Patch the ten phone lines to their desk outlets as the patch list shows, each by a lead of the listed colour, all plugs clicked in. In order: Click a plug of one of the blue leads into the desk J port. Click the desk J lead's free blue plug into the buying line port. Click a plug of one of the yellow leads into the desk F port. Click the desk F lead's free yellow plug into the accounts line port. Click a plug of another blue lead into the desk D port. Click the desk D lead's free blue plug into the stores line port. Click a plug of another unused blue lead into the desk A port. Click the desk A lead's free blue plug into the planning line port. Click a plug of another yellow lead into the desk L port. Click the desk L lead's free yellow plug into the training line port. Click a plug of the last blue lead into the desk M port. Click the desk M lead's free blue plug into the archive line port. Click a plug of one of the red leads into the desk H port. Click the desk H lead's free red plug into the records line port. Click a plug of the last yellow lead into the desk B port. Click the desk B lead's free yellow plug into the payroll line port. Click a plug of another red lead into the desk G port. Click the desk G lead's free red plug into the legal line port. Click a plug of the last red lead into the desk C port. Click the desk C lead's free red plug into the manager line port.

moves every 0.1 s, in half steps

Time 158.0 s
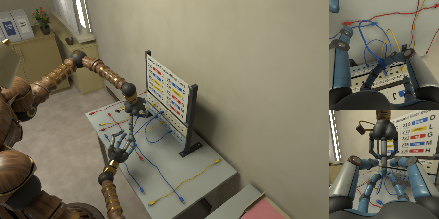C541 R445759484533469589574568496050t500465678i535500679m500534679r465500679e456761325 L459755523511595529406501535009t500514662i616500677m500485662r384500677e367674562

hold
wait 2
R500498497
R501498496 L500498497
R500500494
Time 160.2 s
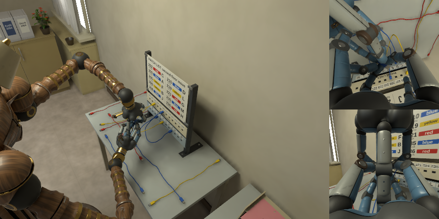C541 R454759507533469589575566496023t500478679i522500679m500521679r479500679e457763344 L456758514511595529406500535009t500514662i616500677m500485662r384500677e371676561

Rt500504501i496500501m500496501r504500501
Rt500505500i495500500m500495500r505500500
Rt500506499i494500499m500494499r506500499
Rt500506499i494500499m500499499r501500499
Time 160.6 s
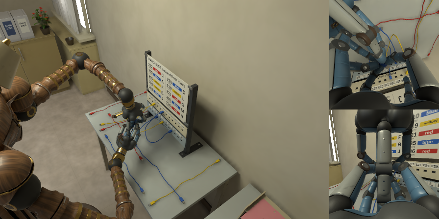C541 R454759507533469589575567496015t500483679i517500679m500518680r483500680e457763344 L456758514511595529406500535009t500514662i616500677m500485662r384500677e371676561

Rt500501499i498500499m500498499r502500499
Rt500506496i491500495m500489494r511500494
Rt500510493i485499490m500482490r518500490
Rt500509495i488500493m500485492r515500492
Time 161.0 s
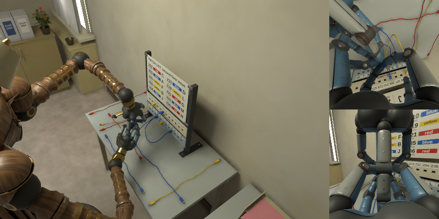C541 R454759506533469589575567496004t500489676i512499676m500512677r488500677e457763344 L456758514511595529406500535009t500514662i616500677m499485662r384500677e371676561

Rt500503499i495500498m500494497r506500497
Ri494501497m500493496r507500496
Rt500502499i493500496m500492496r508500496 L499500496499500501500
Rt500504498i492500495m500491495r510500495 L499500496487500504500
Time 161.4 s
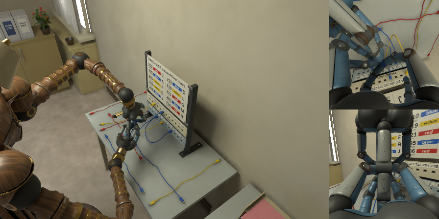C541 R454759506533469589575567496003t500489676i512500676m500512677r488500677e457763344 L456758514510596527406500535009t500514662i616500677m499485662r384500677e371676561

Ri491500495m500489494r511500494 L499498496475500508500
Rt500505497i489500494m500488493r512500493 L499498499462500513500e476534513
Rt500506496i488500493m500487492r513500492e507494507 L499500499456500516500t500493495m501511493
Rt500507496i487501492m500486492r514500491 L500500497462500513500t500498499m500504498
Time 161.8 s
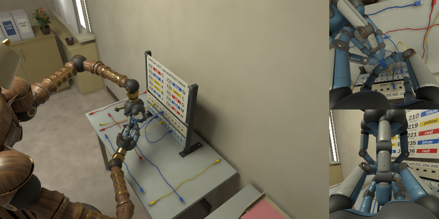C541 R454759506533469589574567496003t500489676i512499677m500512677r488500677e458763344 L456758513500600500406500535009t500514662i616500677m499485662r384500677e366683564

Rt500508496i486501491m500485491r516500491 L500500497472500508500t500501500m500499500
Rt500508495i485501490m500484490r517500490 L499498496483500506500t500501500
Rt500509495i484500490m500483489r518500489 L499496496492500503500t500502499m501498499
Rt500505497i489500493m500488493r513500492 L499484499t500502499m501498499
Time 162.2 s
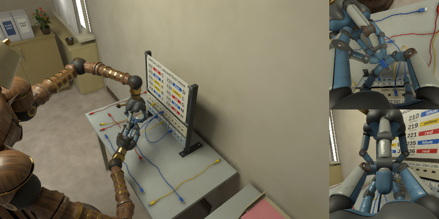C541 R454759507533469589575567496003t500490676i512500677m500512677r488500677e458763345 L456757513496599488406500535014t500517662i616500677m499483662r384500677e364688565

L499468501t500504500m501496500
L499440504t500503500i502500499r498500499
L492424511503498500500i516500491m500498501r485500492e499458499
L465444535503492500500i517500491r483500491e460464511
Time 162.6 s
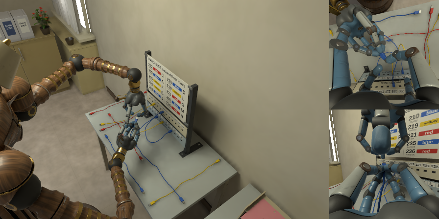C541 R454759507533469589575567496003t500490676i512500677m500512677r488500677e458763345 L455744515496599489406500533021t500520662i625500673m499480662r376500673e363682565

R500498497 L432480562503486500500t500500501i517500490r483500490e424488523
R506496506499506501500 L411508578504484499500i515500489r485500490e401504525
R516492516496514504500 L405522581506484500500m501500500r487500490e393512523
R533486527490526510500t500506496i487500492m500487492 L405528581506484500500i508500493e394514516
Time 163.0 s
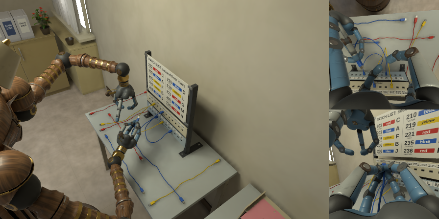C541 R457758509540472587572568489003t500490676i512500677m500512677r488500677e457764347 L436747533499600492402500522021t500520663i642500661m500480663r357500660e341681571

R548480537484536513500 L409528579506484500500i505500496e394514510
R557482542482542513500t500508495i485500491m500485490r516500490 L417526572504484501500r496500496e405514504
R558484547482544513500t500509495i483501490m500483489r518500489e459528600 L422524566504484501500e418510500
R559500548482544516500t500510494i482501489m500482488r519501488e449534605 L422524566507486501500e418510494
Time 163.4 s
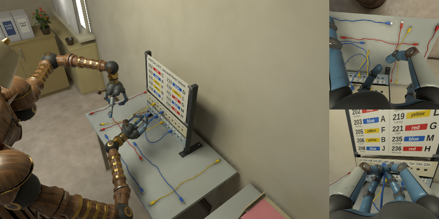C541 R471755519567488573557571459003t500490676i511500677m500512677r488499677e452768364 L418753550500600495400500510021t500520663i646500658m500480663r357500660e318684572

R561524547483540514500e460512607 L415526571507486501500r495500496e412512492
R555534541487532510500e477490593 L415524571506484500500e414512487
R544538533493522507500e486488568 L422522564506484500500r498500498e425512484
R535534524496512504500e492488545 L441516548504488501500e445508487
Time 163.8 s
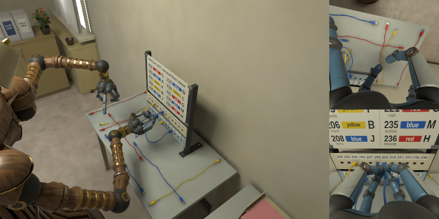C541 R483763527581498558542571443002t500490676i511500677m500512677r488499677e446769382 L401759566500600499400500498021t500520663i646500658m500480663r354500657e298686569

R531526520r519501488e499488530 L462510530
R528520514e501490521 L480504514503496500500
R523516511e500492517 L493500504503498500500
R513510507e500492514
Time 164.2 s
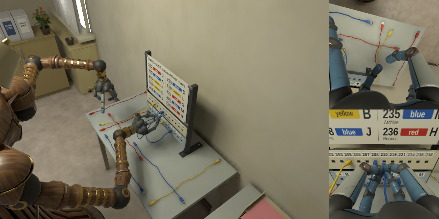C541 R489768531582499557541570442002t500490676i511500677m500512677r489499677e446767387 L397760570500600500400500496021t500520663i646500658m500480663r354500658e293687568

Rt500506497i489500493m500488493r512501492
hold
hold
R500498497r513501493
hold
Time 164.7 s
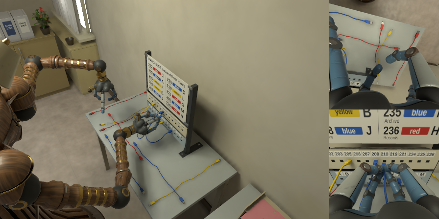C541 R489768531582499558541570442003t500490676i511500677m500512677r489499677e446766387 L397760570500600500400500496021t500520663i646500658m500480663r354500658e293687568

hold
hold
hold
R500498500497502500500
R503498500494502500500
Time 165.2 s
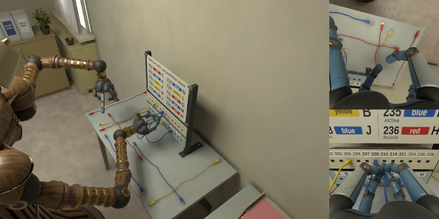C541 R490768532582500557541570441003t500490676i511500677m500512677r489499677e446766388 L397760570500600500400500496021t500520663i646500658m500480663r354500658e293687568

R508496503490502499500
R513496504486502497500
R511498506484502496500
R508498506486502497500
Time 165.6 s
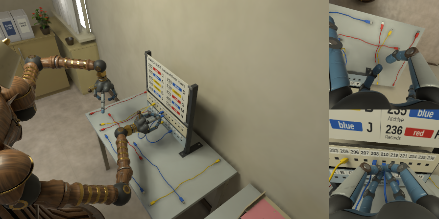C541 R492769533583504556541563434003t500490676i512500677m500512677r489499677e447764390 L397760570500600500400500496021t500520663i646500658m500480663r354500658e293687568

R507498504
R507498501497500500500 L499496496
R507498501
R508496503
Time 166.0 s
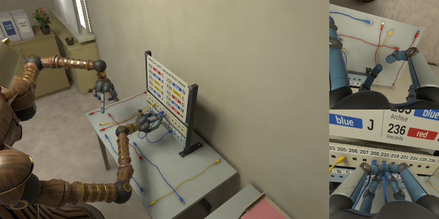C541 R494769534583505555541560432003t500490676i512500677m500512677r489499677e448762391 L397760569500600500400500496021t500520663i646500658m500480663r354500658e293686568

R510496504e507488513
R510498504
R511498506t500507496i487500492m500486492r514501491
R514498508500500500500t500508495i485500491m500484490r516501490
